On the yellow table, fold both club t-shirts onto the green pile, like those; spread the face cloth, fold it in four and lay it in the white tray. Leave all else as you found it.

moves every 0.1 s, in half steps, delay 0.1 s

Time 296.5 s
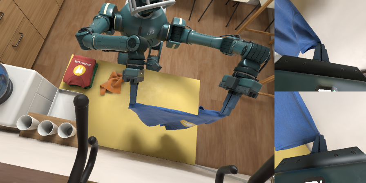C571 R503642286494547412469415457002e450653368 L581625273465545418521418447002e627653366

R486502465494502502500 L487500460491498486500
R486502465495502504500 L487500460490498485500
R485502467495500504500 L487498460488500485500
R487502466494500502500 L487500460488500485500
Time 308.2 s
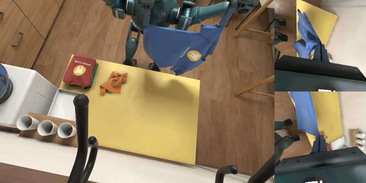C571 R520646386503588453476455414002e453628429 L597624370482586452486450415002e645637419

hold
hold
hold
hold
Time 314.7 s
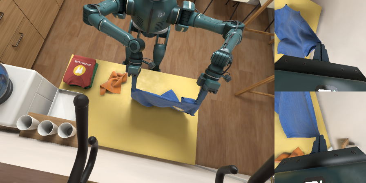C571 R506687319496572431476432431002e451654405 L581669296479572434491431428002e635654389

R494500507 L497500508 B502503500
R493498509 L495500510 B503504500
R494500511 L494500511 B505504500
R492500514 L492500512 B506505500
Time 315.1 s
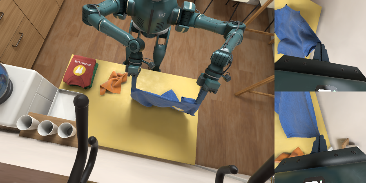C571 R505687319496572431476432431002e450654404 L581669296479572434491431428002e637654388

R491500514 L490500512 B506506501
R489500517 L489500517 B507507501
R489500517 L490500519 B508508500
R486500518 L486500520 B508509500
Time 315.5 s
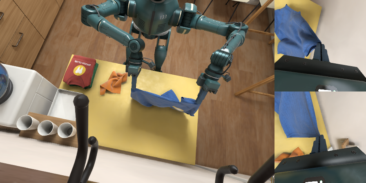C571 R506687319496572431476432431002e450653403 L581669296479572434491431428002e640654386

R487500522 L484500521 B509509500
R486500525 L485498523 B509509501
R483500524 L483500524 B510510501
R481500524 L484500525 B510510500
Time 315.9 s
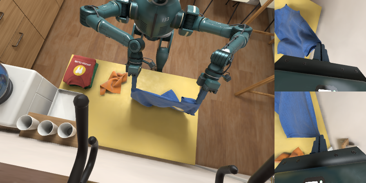C571 R506687319496572431476432431002e448653401 L581669296479572434491431428002e644653383

R484500525 L484500525e502490510 B511511500
R482500526 L482500526 B511511501
R482500526 L482500526 B511512501
R483500528 L482500526 B512512500
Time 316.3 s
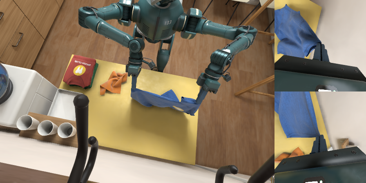C571 R506687319496572431476432431002e447653399 L582669296480572434491431428002e649651378

R481500529 L483500528 B512512500
R480502527 L480500527 B512511501
R481500529 L481498529 B511511501
R483498528 L481498529 B511512500
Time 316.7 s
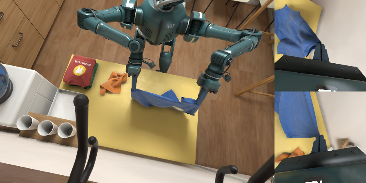C571 R506687319496572431476432431002e446653398 L582669296480572434491431428002e652651374

R483500528 L483500528 B511512500
R482500526e481496524 L482500526 B512511501
R482500526 L481500524 B511511501
R482500526500502500500 L482500526 B511511500
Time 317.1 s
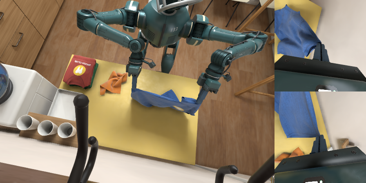C571 R506687319496572431476432431002e445653396 L582669296480572434492431428002e656649369

R486502525 L486500525 B510510500
R485500523 L485500523500502500500 B510510501
R484500521 L484500521e497488508 B509509501
R486500520 L488500520e497488508 B509509500
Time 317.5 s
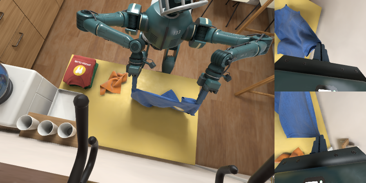C571 R506687319496572431476432431002e445654395 L582669296480572434491431428002e659648364

R486500520 L488498520 B508508500
R489498517 L487500518 B507507500
R491500516 L489500515 B506506501
R491500514 L491500514 B506506501
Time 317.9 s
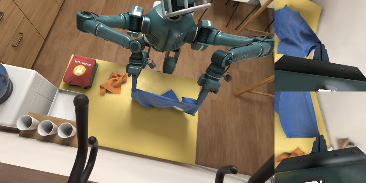C571 R506687319496572431476432431002e445655395 L582669296479572434491431428002e661646361

R492500512 L494500511 B505505500
R495500508 L495498508 B504504500
R495500508 L495498508 B503503500
R496500506 L497500508 B503503500
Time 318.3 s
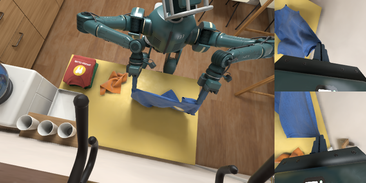C571 R506687319496572431476432431002e445656394 L582669296480572434491431428002e663645358

R497500503 L497500503
hold
hold
hold
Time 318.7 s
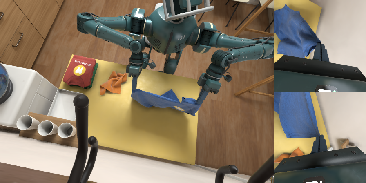C571 R506687318496572431476432431002e445656394 L582669296480572434491431428002e663645358

hold
hold
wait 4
R498508490 L498508490
R493518477 L495516476
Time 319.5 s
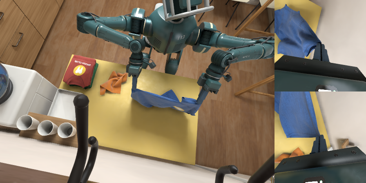C571 R506687318496572431476432431002e445656394 L582669296479572434491431428002e663645357

R490530463 L490528463
R487536454 L489536455498500501500
R488538451 L490538450
R488538451498500501500 L490538452
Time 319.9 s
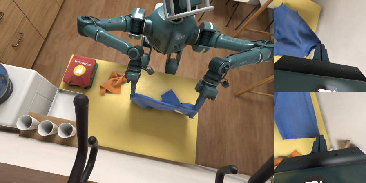C571 R504694310496572431476432430002e445660390 L580675287479572434491431428002e660648352

R488540453 L488538453497500499500e481510479
R488540453 L488538453e479508480
R488540453497500499500 L490540452498500501500e481514477
R489542455 L490542452e482518477
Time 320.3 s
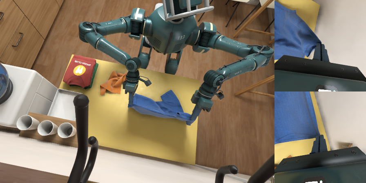C571 R502702300495572431476432431002e446664386 L578683278480571433491430429002e656650349

R490542457 L490544452498500501500e481518477
R490542457 L489542455
R491544459501500502500 L490544457
R491544461e516514475 L492546456
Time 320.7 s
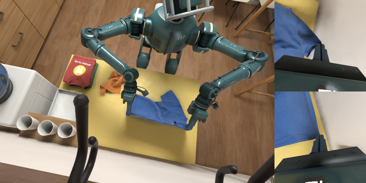C571 R499713289496572430476432431002e449669379 L576694266479571432491430429002e651655342

R494544462499500503500 L492546456
R492544462 L491546459
R492546462 L491546459
R490544463501500502500 L492546458
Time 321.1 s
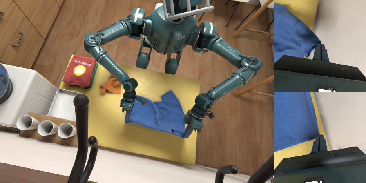C571 R498722281494571430477431431002e452674374 L574704256479571433491430429002e645660337

R493544464 L491546459
R493542466499500503500 L491546461e469522482
R492542467501500504500 L491546461
R493540464503500503500 L491546459
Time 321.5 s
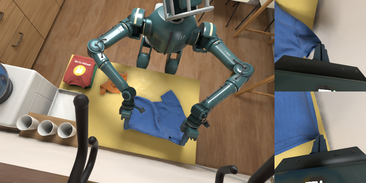C571 R496732273493572431478431431002e456679369 L572714247479571432491430429002e639666332

R493540466503500503500 L492546458
R492538469503500503500 L491546461
R494528474 L492536467
R497520482503500501500 L495524476
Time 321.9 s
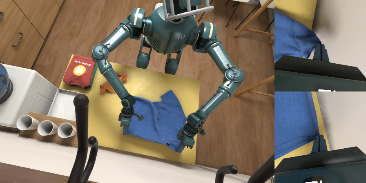C571 R494741265491574433480433429002e462683364 L570725238479571433491430429002e632674329

L500512489
R499502498
hold
hold
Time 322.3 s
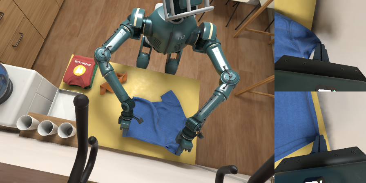C571 R494743264491574434480433428002e463684363 L570727236479571432491430429002e631676328

hold
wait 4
R500498506 L502494510499500498500
R502498512503500501500 L505488524
R503496520503500503500 L508484538499500496500e526468512
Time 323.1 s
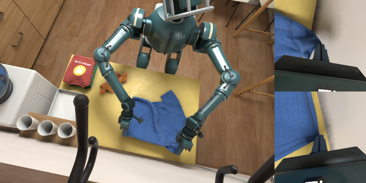C571 R494742265491575434480434428002e462684364 L570726239480570432491430430002e633674329

R503498525504500505500 L511484545
R502500527503500503500 L509488552499500498500
R504500526503500501500e492484507 L509496552501500497500
R504502526503500501500e489488511 L510502554
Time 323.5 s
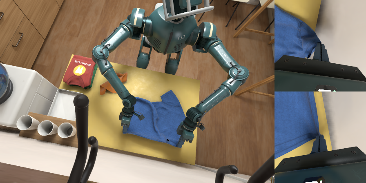C571 R495742271489576436482435426002e460681366 L572723250481571432489429430002e640668332

R504504526e487496511 L510502554
R503508525 L508506555
R505508524 L507506553
R505508524 L509510552
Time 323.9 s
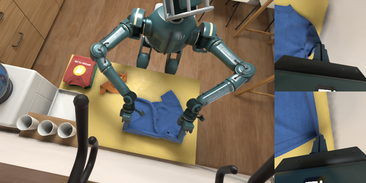C571 R496743276489576436482436426002e458681367 L574724260482571432489430430002e645666335

R502508523 L509510552e524494512
R502510521 L509516552e521496511
R503512520 L509522550e521500509
R503512520 L509528546
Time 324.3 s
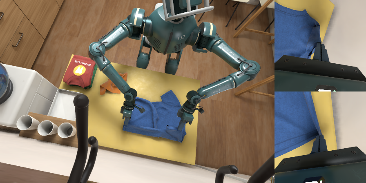C571 R496745281489576436482436426002e456681369 L576727272482571432489430430002e651665338

R503510518 L508530544
R502512516 L508532544
R502514516 L508534542
R501514515 L507538540
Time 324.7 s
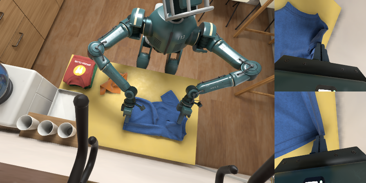C571 R497748285489576436482436426002e454682371 L578734282482571432489430430002e655667339

R501514515 L507540540
R503514514 L508542538
R502514512 L507542534
R502514510 L505544530e498520494
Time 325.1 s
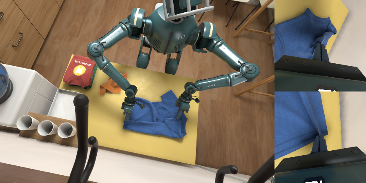C571 R497751288489576437482436426002e453684372 L579744291482571432489430430002e657674338

R501514508 L504546528e495520493
R500512506 L502536523
R501508504 L503526514
R501504502 L501514508
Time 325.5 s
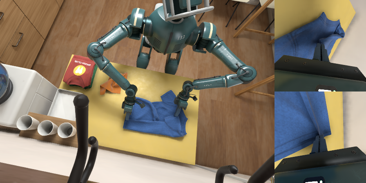C571 R498754289489576437482436426002e452685372 L580751295482571432489430430002e657677337

hold
hold
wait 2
R501500502504500499507 L500500500502500499510
R501498502507500497512 L501500502504500499514
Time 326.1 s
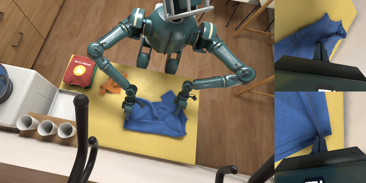C571 R498754290489577437482436425004e452685372 L580752296482571432489430430002e657678337

R501498502507498497500 L501498502504500499500
R501498504508498499506 L501496502504500499509
R500498504510500498500 L501496504506500498500
R500498506513500499500 L503498507507500497500
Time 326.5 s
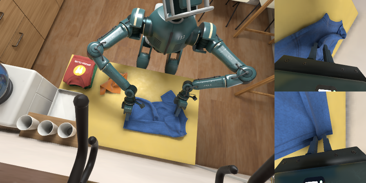C571 R498754290491580441482440422020e452684372 L580752297482573434488432428022e657677337

R504498516519500499500 L504496516509500496500
R506496526525500499504 L506494526512500493504
R507494534527500498500e509478495 L507494534514500491500
R509496535525500499500 L507494536512502491500
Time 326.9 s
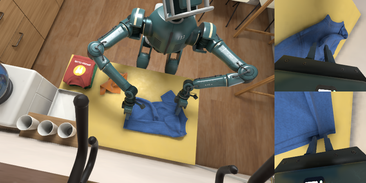C571 R498753294491588453481452414024e454682371 L581751300485578439486438423026e657675338

R506498521515500499500 L505496524507500495500
hold
L500500500
hold
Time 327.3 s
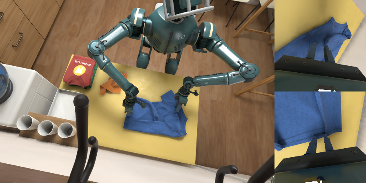C571 R500752299492593463481463409024e455679371 L582750305488582444483443420026e656672338

R501498502 L500498500
R501486508504500500500 L497488508507500495500
R502474516508500499505 L495478519514500492500
R504462528514500497500 L493466531522498490500
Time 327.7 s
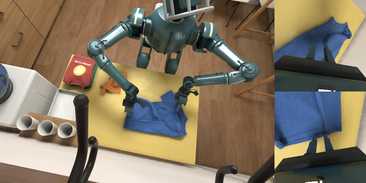C571 R500750300492594465481465408024e454679371 L581748306490584447482446418026e656671338

R508456538518500495504 L490462540527498487503
R511456539519500495500 L489466545529498487500e475460501
R511468541522500496503 L490474547531498486500e471468498
R513480544520500497500 L490484551531498486500e470480494
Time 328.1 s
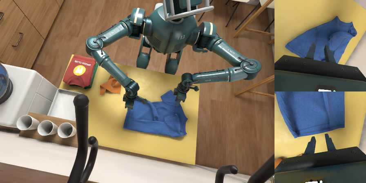C571 R502741308496597478480478405035e453674373 L579741316499594465479465408029e651663338

R515494550520500497503 L491496559530498484500e464488490
R519506561522500496500 L493510571530498482500e456494487
R523516566519500495500 L492520580528496483503
R521522554516500496500 L495526566522496485500
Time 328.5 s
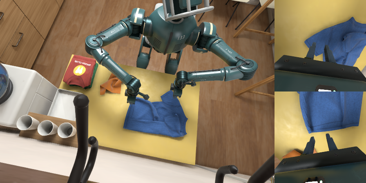C571 R506741322499600495479495402038e452674374 L577742332512599490479492403032e641660335

R514522537510500498500 L498524544514498491500
R508516521506500500500 L500516523507500495500
hold
hold
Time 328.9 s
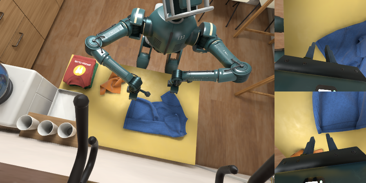C571 R508744327500600500479500402038e452675374 L577745338517598496479500402032e637662333

hold
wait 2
R502508499500500500504 L498508501
R503516501500500500509 L499516503
R503526503 L499526503
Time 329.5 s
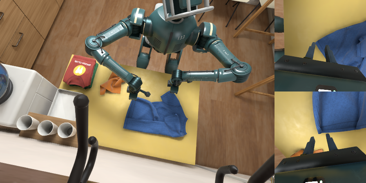C571 R508746327500600500480500402046e452676374 L577746338517598496479500402032e636663333

R505532507500500500504 L497532503500500500497
R505538507 L497534503
R504536505500500500503e502510495 L498534505
R504528505e501504497 L500528504
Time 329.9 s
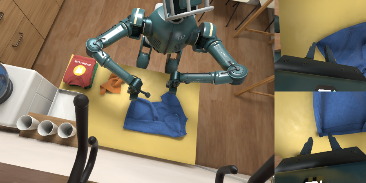C571 R509752328500600500479500402051e452678373 L576752339517598496479500402029e634666331

R503518503 L499520503
R503510503
L500502500
R500500500
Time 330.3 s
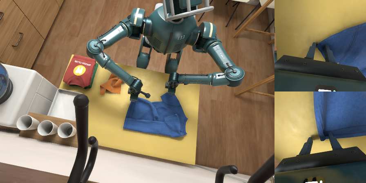C571 R510756329500600500479500402054e453679372 L576757340517598496479500402029e633669330

hold
hold
L500502500
hold
L500504500
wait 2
R501500502500500500492
R501500504500500500484
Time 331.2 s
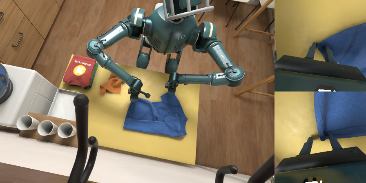C571 R510756329500600500479500402054e453679372 L576757340517598496479499402029e633669330

hold
R501500502500500500491 L500502500502500499495
R500500504 L499502498
R500500504500500500492 L499504496500500500494e496496500
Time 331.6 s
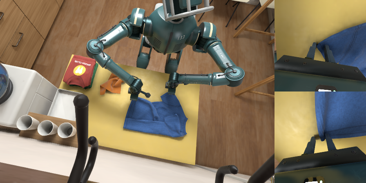C571 R510756330500600500479500402031e453679372 L576757339517598496479500402024e633669330

R501500504 L500502496
R501500504500500500493 L500502496502500499494
R501500504 L500504494
R501500504500500500493 L498502494500500500496
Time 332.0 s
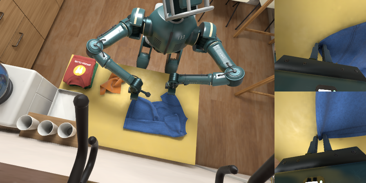C571 R510756331500600500479500402016e453679373 L576757338517598496479500402012e633668330

L498502494
R499500503500500500495 L500504494500500500495
R500500504 L500504494
L500502496
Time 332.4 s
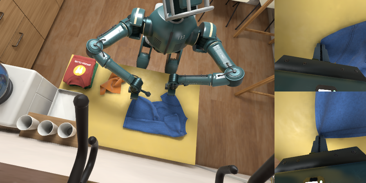C571 R510756331500600500480500402002e452679373 L576757337517598496479500402002e633668330

R501500502
hold
R500500500
L499504498
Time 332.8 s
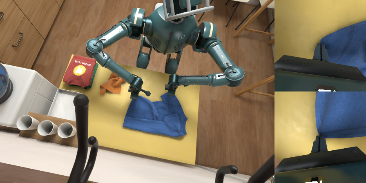C571 R510756332500600500480500402002e452679373 L575757337517598496479500402002e633668330

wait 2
R498498501 L507500502
R497496503 L512496504
R498494505 L520492507
R497492508 L525488510499500498500
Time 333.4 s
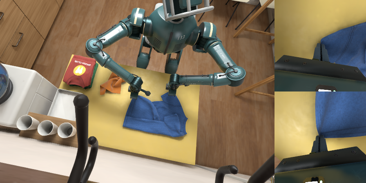C571 R510756332500600500479500402002e451679374 L578756338517598496479500402002e635668331

R495494510 L528488513
R497496514 L527492515501500497500
R499498513 L527496515501500497500
R499498515 L528498517499500496500
